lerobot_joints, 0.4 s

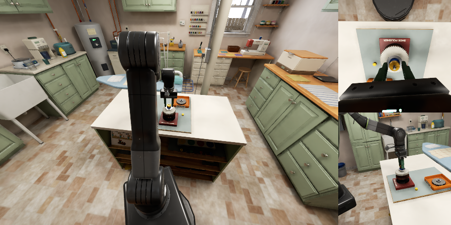R joints 22 35 80 0 66 1, 512 -251 164, 0 0 -100, 38 92 0, 39. Torso joints 481. Camera -90 -30 669, 70 -26 -67, -35 -94 0
{"j1.pos": 21.7, "j2.pos": 34.9, "j3.pos": 79.5, "j4.pos": 0.0, "j5.pos": 65.6, "j6.pos": 0.9, "grip.pos": 35, "t1.pos": 480.8}

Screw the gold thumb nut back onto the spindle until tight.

{"j1.pos": 21.6, "j2.pos": 35.0, "j3.pos": 79.5, "j4.pos": -0.1, "j5.pos": 65.7, "j6.pos": -50.8, "grip.pos": 35, "t1.pos": 480.8}
